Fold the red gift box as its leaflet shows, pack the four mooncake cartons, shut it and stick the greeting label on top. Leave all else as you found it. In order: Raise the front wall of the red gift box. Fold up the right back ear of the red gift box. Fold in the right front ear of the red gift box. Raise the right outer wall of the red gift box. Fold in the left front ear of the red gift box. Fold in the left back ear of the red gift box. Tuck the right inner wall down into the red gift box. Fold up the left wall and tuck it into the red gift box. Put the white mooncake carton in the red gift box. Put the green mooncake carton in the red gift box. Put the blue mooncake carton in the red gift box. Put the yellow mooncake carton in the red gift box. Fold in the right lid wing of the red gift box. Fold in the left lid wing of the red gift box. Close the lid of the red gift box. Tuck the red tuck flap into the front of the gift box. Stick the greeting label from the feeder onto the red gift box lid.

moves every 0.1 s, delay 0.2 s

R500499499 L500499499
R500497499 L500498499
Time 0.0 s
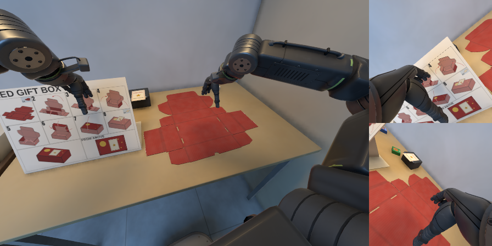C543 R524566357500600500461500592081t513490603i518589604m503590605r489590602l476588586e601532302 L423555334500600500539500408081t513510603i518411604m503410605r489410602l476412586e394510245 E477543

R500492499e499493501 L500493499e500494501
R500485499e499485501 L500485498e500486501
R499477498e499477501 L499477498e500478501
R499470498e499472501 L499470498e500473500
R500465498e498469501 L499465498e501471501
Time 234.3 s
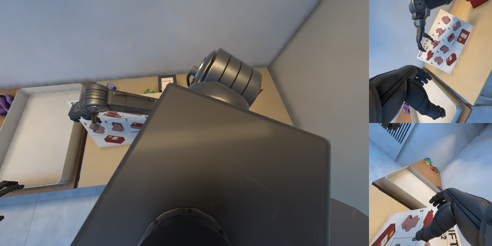C568 R400621301479598501402479503067t512499605i517579606m503579605r490579603l477577591e498617310 L373606231476597504483500401067t513501604i518421605m503421605r489420602l477421590e418578147 E434568

R516477560504479499500e516459580
R520477568504477499500e521455574
R525483569503476499500
R529491567503476499500 L502499500
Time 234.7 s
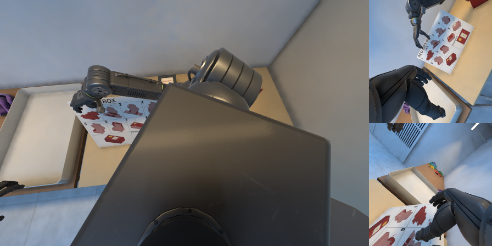C568 R403616314480598501403480486067t513499605i517579606m503579605r490579603l477577591e500611325 L373606231476597504483500401067t513501604i518421605m503421605r489420602l477421590e418578147 E434568

R533503563504476499500
R537514560504476499500
R539522558504476499500
R540527556504476499500
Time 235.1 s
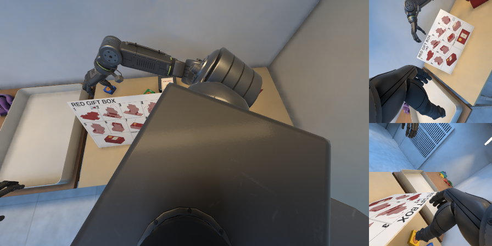C568 R412615335482598500410483460067t513499605i517579606m503579605r490579603l477577591e510598342 L373606231476597504483500401067t513501604i518421605m503421605r489420602l477421590e418578147 E434568

R540530554504477499500e516480515
R540532553504477499500e511476517
R538535551505477499500e503473518
R537538551505477499500e493476516
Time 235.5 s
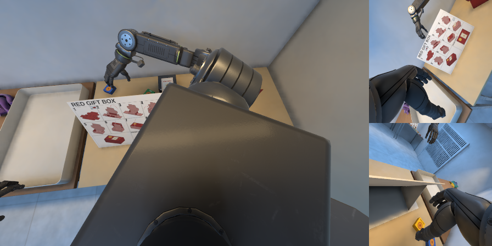C568 R424624353483599500424486437067t513499605i517579606m503579605r490579603l477577591e518592347 L373606231476597504483500401067t513501604i518421605m503421605r489420602l477421590e417578147 E434568

R535541550505477499500e482480512
R532540548505478499500e473485508
R523528534504484499500e476491504
R513515518e484495502
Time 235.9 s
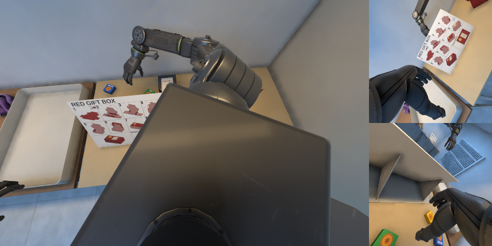C568 R436637369484599500443490419067t513499605i517579606m503579605r490579603l477577591e517584352 L373606231476597504483500401067t513501604i518421605m503421605r489420602l477421590e417578147 E434568

hold
hold
hold
hold
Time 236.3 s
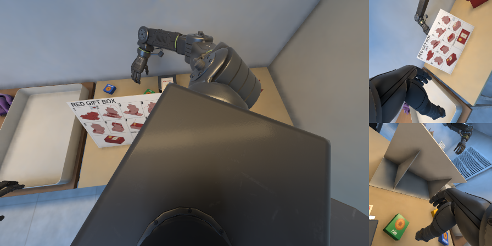C568 R440642376484599500452493413067t513499605i517579606m503579605r490579603l477577591e512582353 L373606231476597504483500401067t513501604i518421605m503421605r489420602l477421590e418578147 E434568

R501501499 L501502499
R501506499e498508500 L501507499e499508501
R501514499e498516500 L501515499e499516501
R501523499e498524499 L501523499e499524501
R501531499e496529498 L501530499e500529501
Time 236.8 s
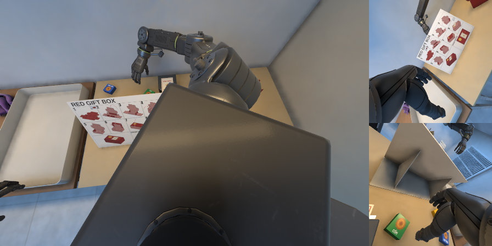C568 R440643376485599501452493413067t513499605i517579606m503579605r490579603l477577591e512582353 L373606231476597504483500401067t513501604i518421605m503421605r489420602l477421590e418578147 E434568

R500532499e496530498 L501532499e500530501
R500531499e496530499 L501532499e500530501
R501529499e497529499 L501530499e500530501
R501527499e498528499 L501528499e499528502
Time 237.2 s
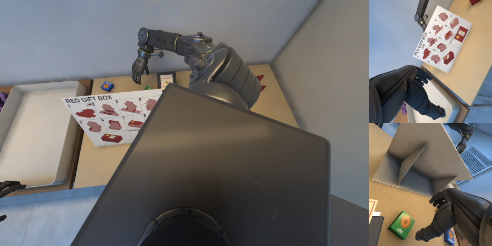C568 R440644376485599501452493413067t513499605i517579606m503579605r490579603l477577591e511582353 L373607231476597504483500401067t513501604i518421605m503421605r489420602l477421590e418578147 E434568

R501526499e498527500 L501526500e499527502
R501526499e498527500 L501525500e499527502
R501525499e498527500 L500525499e499527501
R501522499e500526501 L500522499e499526501
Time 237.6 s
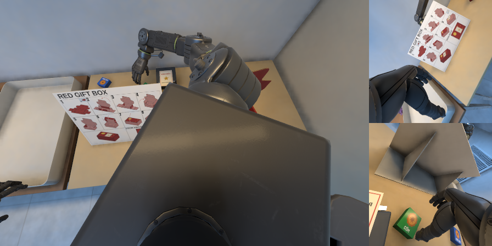C568 R440644376485599501452493413067t513499605i517579606m503579605r490579603l477577591e511582353 L373608231476597504483500401067t513501604i518421605m503421605r489420602l477421590e418579147 E434568

R501515499e501521502 L501516499e498521501
hold
hold
hold
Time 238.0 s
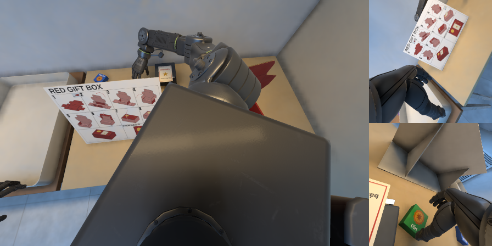C568 R440644376485599501452493413067t513499605i517579606m503579605r490579603l477577591e511583353 L373607231476597504483500401067t513501604i518421605m503421605r489420602l477421590e418579147 E434568

hold
R500500498
R499500498
hold
hold
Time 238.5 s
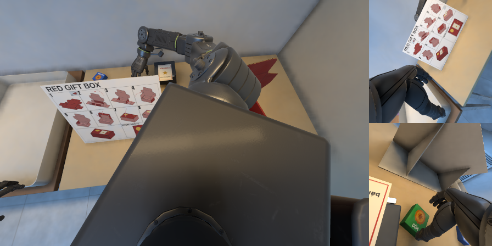C568 R440642376485599501452493413067t513499605i517579606m503579605r490579603l477577591e512582354 L373606231476597504483500401067t513501604i518421605m503421605r489420602l477421590e417578147 E434568

hold
hold
hold
R500499498
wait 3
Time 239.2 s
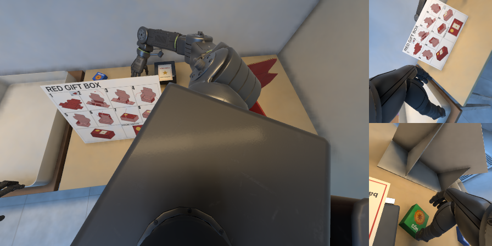C568 R440643376485599501452493413067t513499605i517579606m503579605r490579603l477577591e511582353 L373606231476597504483500401067t513501604i518421605m503421605r489420602l477421590e417578147 E434568

R503513498e497499500
R505526498500501501500e493503498
R505534498e489508495
R503533499
R502523499
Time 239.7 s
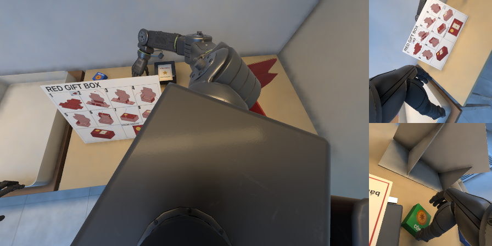C568 R440646375485599501452493413067t513499605i517579606m503579605r490579603l477577591e511582353 L373606231476597504483500401067t513501604i518421605m503421605r489420602l477421590e417578147 E434568

R501512499
hold
L501499499
hold
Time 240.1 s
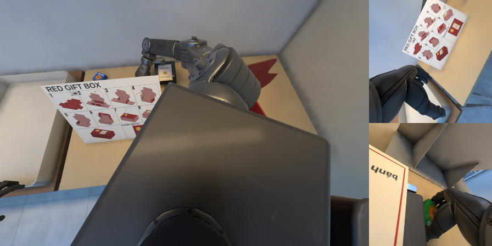C568 R441655375484599500451492413067t513499605i517579606m503579605r490579603l477577591e508585351 L373606231476597504483500401067t513501604i518421605m503421605r489420602l477421590e417578147 E434568

hold
R501499499t500504500i500496500m500495500r500496500l500495501
hold
Rt500504500i500496500m500495500l499495500
Rt500504500i500496500m500495500r500496500l499499499
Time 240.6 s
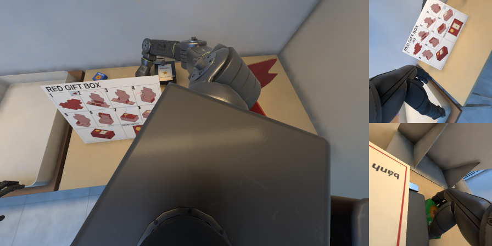C568 R441655375484599501451493413063t513501605i517577606m503577605r490578603l478574592e507585351 L373606231476597504483500401067t513501604i518421605m503421605r489420602l477421590e417578147 E434568

Rt500504500i500496500m500495500r500496500
Rt500504500i500496500m500495500r500496500l500497500
Rt500499500i501500500m500501500r500496500l500495500
Rt500508500i500497500m500499500r500495500l500499500
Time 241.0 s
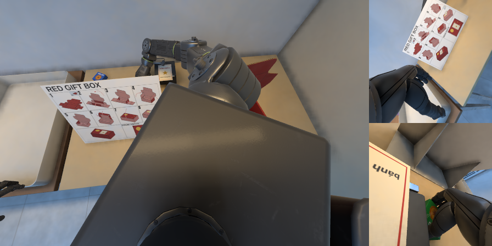C568 R441655375484599501451493413056t513504605i517573605m503572605r490573603l477571592e508585351 L373606231476597504483500401067t513501604i518421605m503421605r489420602l477421590e417578147 E434568

Rt500517499i500494500m500497499r500498500
Rt501523498i500489500m500494499r500497499
Rm500494499
Rt501522497i500488499m500492499l500499500
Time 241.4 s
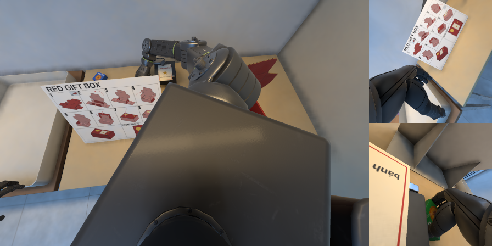C568 R441655375484599501451493413054t513506605i518572606m503572605r489572603l477569592e508585351 L373606231476597504483500401067t513501604i518421605m503421605r489420602l477421590e417578147 E434568

Rr500496500
Rt500522497
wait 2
R501485499
R501470499
R501458499
R501456499
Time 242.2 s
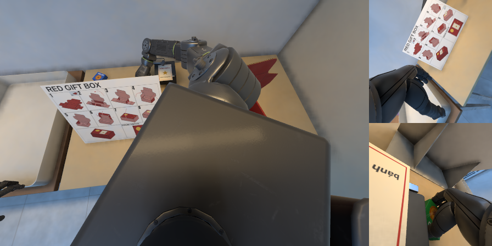C568 R441654375484599501451493413053t513506604i518571605m503571605r489571602l477568592e508585352 L373606231476597504483500401067t513501604i518421605m503421605r489420602l477421590e417578147 E434568

R501467499
hold
hold
hold
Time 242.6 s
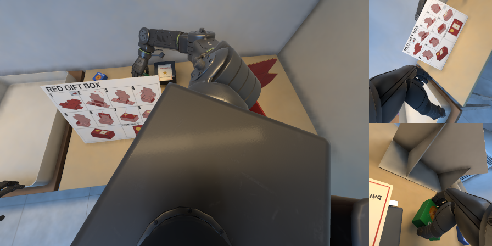C568 R441642375484599501451493413053t513506604i518571605m503571605r489571602l477568592e514579355 L373606231476597504483500401067t513501604i518421605m503421605r489420602l477421590e417578147 E434568

hold
hold
R501497499 L501498499
R501492499t499522497r501496500e497492501 L501492499e499494501
R501483499e497483500 L501484499e500485501
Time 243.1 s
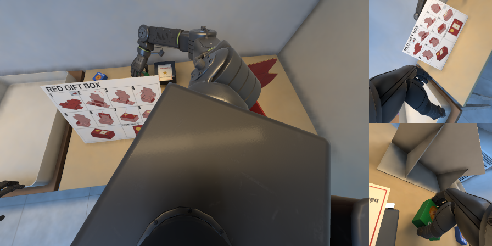C568 R441640375484599501451493413053t513506604i518571605m503571605r489571602l477568592e515579355 L373606231476597504483500401067t513501604i518421605m503421605r489420602l477421590e417578147 E434568

R501474499e497475500 L501475499e500476501
R501467499e498470500 L501468499e499471501
R501463499e499468501 L501464499e498469502
R501464499e499468501 L501464499e498469502
